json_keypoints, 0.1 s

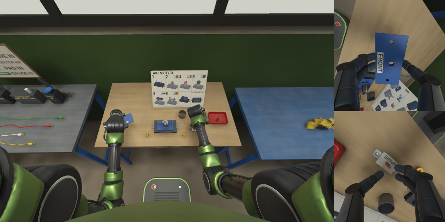R 520 -211 67, -9 0 -100, -73 68 6, 24, tips 0 -21 145, 12 20 146, -12 20 146. L 499 281 172, 32 5 -95, 85 42 31, 53, tips 0 35 145, 12 -35 146, -12 -35 146. Base. Head 0 58. Camera 102 0 927, 53 0 -85, 0 -100 0
{"right": {"points": [530.1, -210.9, 186.3, 535.3, -226.0, 65.4, 503.7, -196.2, 68.1], "thumb": [0.0, -21.0, 145.3], "index": [11.5, 19.6, 146.4], "middle": [-11.5, 19.7, 146.4]}, "left": {"points": [460.2, 275.7, 285.6, 529.7, 296.8, 183.3, 467.4, 265.9, 160.7], "thumb": [0.0, 34.9, 145.1], "index": [11.5, -35.4, 146.3], "middle": [-11.5, -35.3, 146.0]}, "base": [0.0, 0.0, 0.000], "head": [-0.001, 1.014]}

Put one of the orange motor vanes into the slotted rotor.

{"right": {"points": [530.2, -210.3, 183.5, 534.9, -224.8, 62.6, 504.4, -196.1, 65.3], "thumb": [0.0, -19.0, 145.2], "index": [11.5, 17.7, 146.4], "middle": [-11.5, 17.8, 146.4]}, "left": {"points": [460.1, 276.1, 286.0, 523.5, 294.1, 181.4, 473.6, 269.3, 163.4], "thumb": [0.0, 14.7, 140.1], "index": [11.5, -16.6, 142.4], "middle": [-11.5, -17.4, 141.7]}, "base": [0.1, 0.1, 0.000]}
